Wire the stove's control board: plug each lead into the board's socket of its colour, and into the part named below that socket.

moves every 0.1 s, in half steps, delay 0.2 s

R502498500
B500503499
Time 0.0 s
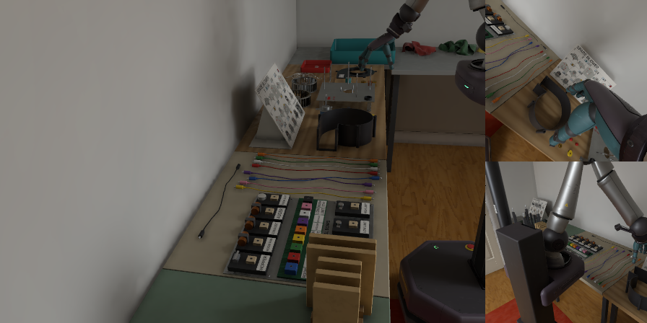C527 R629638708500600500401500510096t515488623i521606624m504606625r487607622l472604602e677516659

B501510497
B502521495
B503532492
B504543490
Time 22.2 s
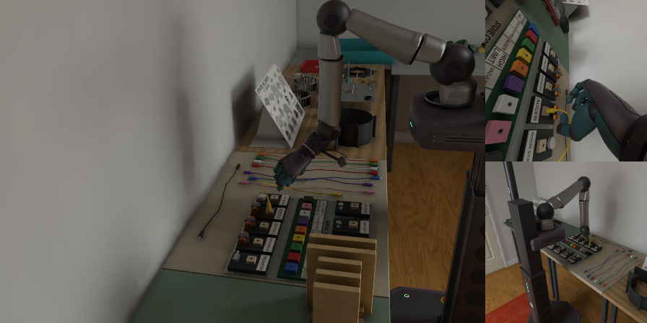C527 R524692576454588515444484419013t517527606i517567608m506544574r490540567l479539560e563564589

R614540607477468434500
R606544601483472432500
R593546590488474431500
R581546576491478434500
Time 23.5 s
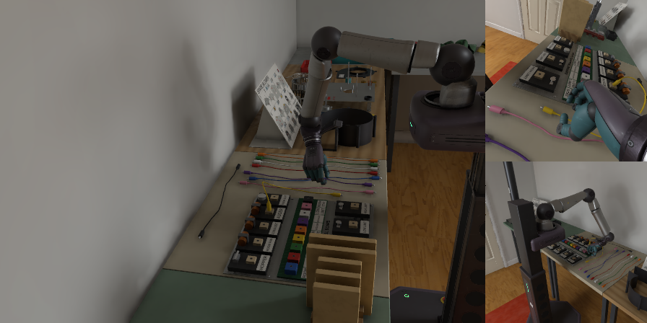C527 R563707605533594489466500406013t517527606i517567608m506544574r490540567l479539560e560583597

hold
R501500498
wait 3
R520528497
R540554494
R549566491
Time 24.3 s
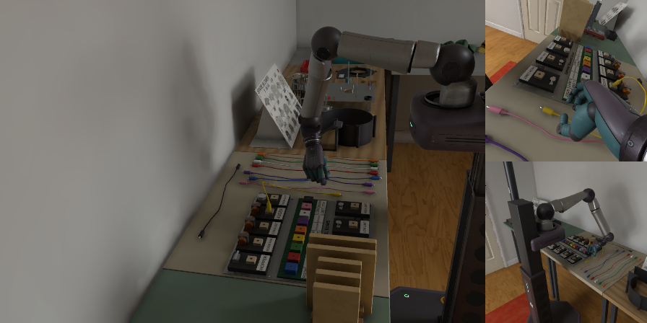C527 R562708605533594489466500406013t517527606i517567608m506544574r490540567l479539560e560583597

R544556493
R528540495499500502500
R514528497
R504522501
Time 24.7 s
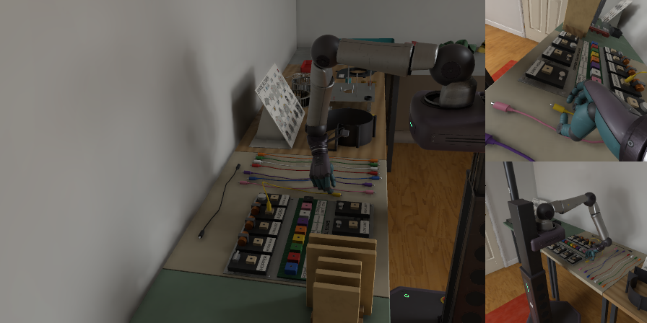C527 R569717604533594489466500406013t517527606i517567608m506544574r490540567l479539560e561591600

R500518502
R501512504
hold
hold
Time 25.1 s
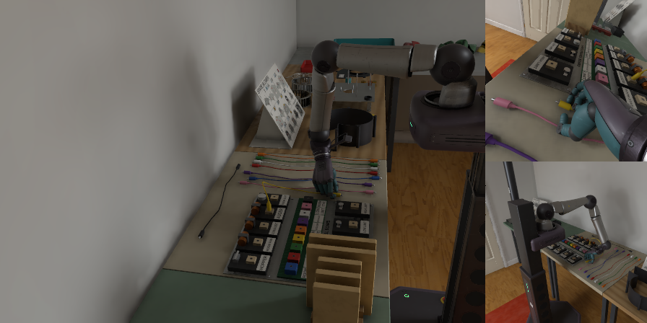C527 R571722604532594488466499406013t517527606i517567608m506544574r490540567l479539560e561595601

hold
Rt499505500i500495500
hold
hold
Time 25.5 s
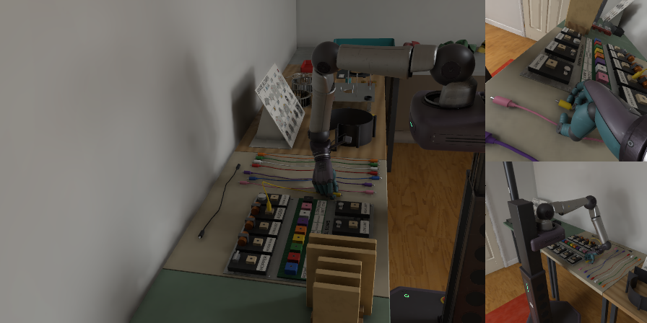C527 R570722604532594488466499406013t518527606i517567608m506544574r490540567l479539560e561596601

Ri501495500
Ri501495500
Rt500499500
Rt499497500i500495500
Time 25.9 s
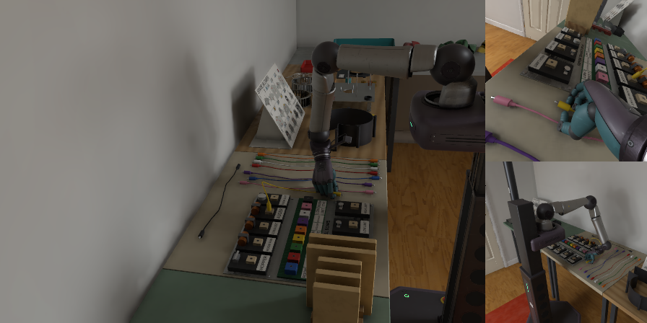C527 R570722604532594488466500406007t518531606i518562608m506543574r490540567l479539560e561595601

hold
Rt499497501i500495500
Rt500501501i500499500
Rt500504499i500497498m500500498r500500498l500500499
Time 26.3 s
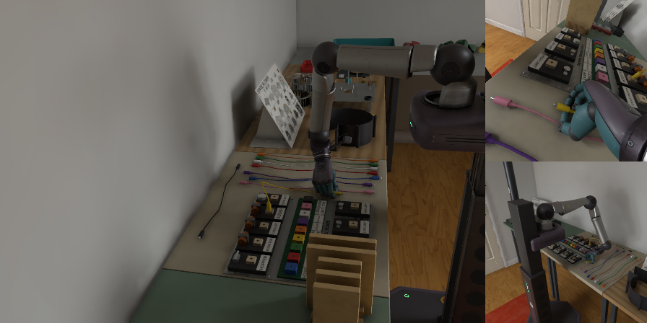C527 R570722604532594488466499406005t518530605i518557608m506544574r490540567l479539560e561596601

Rt500508498i501495497m501500497r500500497l500500497
Rt500508497i501493496
R502500500m500500497r500500497
Rt500507498i501492497m500500497r500500497l501501498
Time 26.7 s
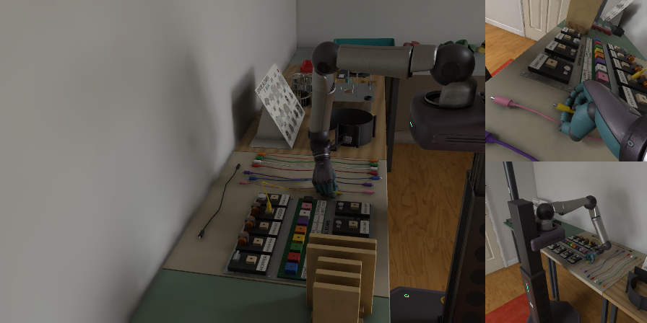C527 R570722604532594488466499406003t518532605i519556607m506544573r490540565l479539559e561596601

Rm500500497r500500497l501501498
R501490496t500507497m500500497r500500497l501501498
R498474490m500500497r500500497l500500498
R492452484503498503500t500506497m500500497l500500498
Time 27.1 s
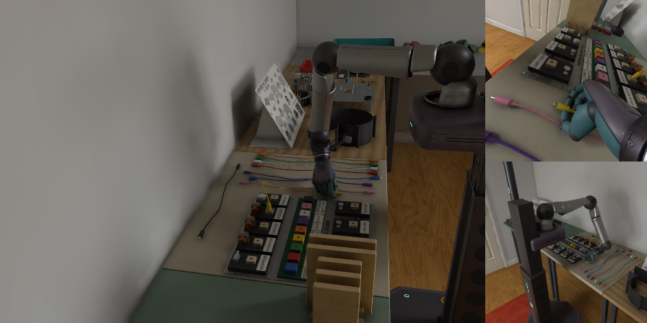C527 R570722604532594488466499406002t518534606i518557608m507544569r490540562l479540556e561596601

R487432474505490511500t500503498i501495497m500500497r500501497l500500498
R479420460508480523500t500502499i501495498m500501498e499398463
R468414440509470535500l500501499
R454420417509464545500r499502500
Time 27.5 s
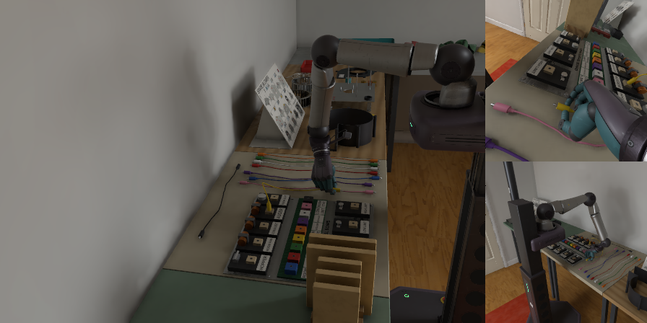C527 R569716602530595490468500405002t518534606i518557608m507544565r491540559l479540553e560588598

R439436392507458552500i501495497m500500501
R428458370504452557500t500503498i501494497
R417480354499448560500i501494496m499500500
R411496347491446562500t500505497i501493496m500500499r500501499
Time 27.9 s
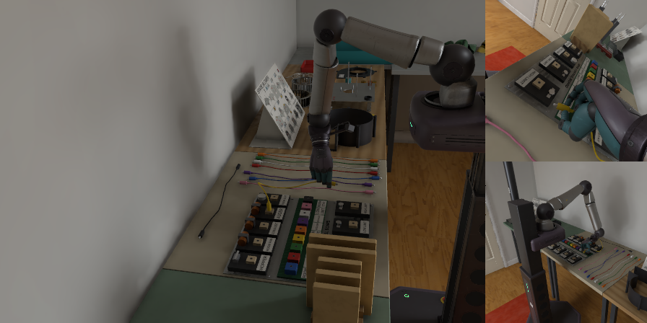C527 R560702589507600499487500401003t518533607i518557609m507545564r490542558l479541552e562568590

R412506349483444562500t501505497i502492496l500500499
R416510358476444560500t501506497i502492496m500501499r500501498
R424510371469446557500t501507496i502491495m500501499
R432512387465450550500
